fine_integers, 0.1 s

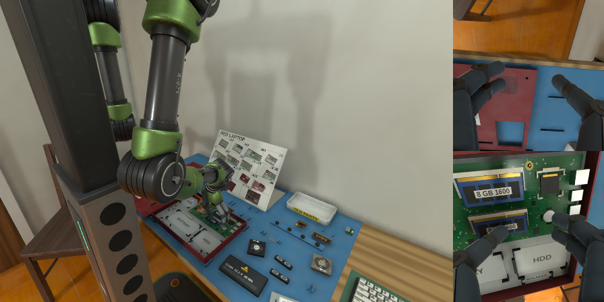R 226 -148 46, 0 -20 -98, 0 -98 20, 53, tips 0 -34 145, 12 36 146, -12 36 146. L 264 491 108, 0 0 -100, 100 0 0, 57, tips 0 38 146, 12 -37 147, -12 -36 147. Base. Camera -245 -623 652, 68 61 -41, 67 -74 0
22635,-14768,4594,29446,66,29,5350,0,-3412,14487,1151,3647,14650,-1152,3647,14631,26413,49068,10755,22186,22204,63,5745,0,3816,14570,1152,-3687,14694,-1152,-3591,14678,0,0,0

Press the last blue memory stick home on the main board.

22570,-15069,6175,29144,30,-26,6574,0,-4593,14753,1152,3611,14648,-1151,3610,14629,26530,48972,10823,22200,22218,47,5734,0,3803,14605,1151,-3735,14621,-1151,-3624,14682,12,-15,-1
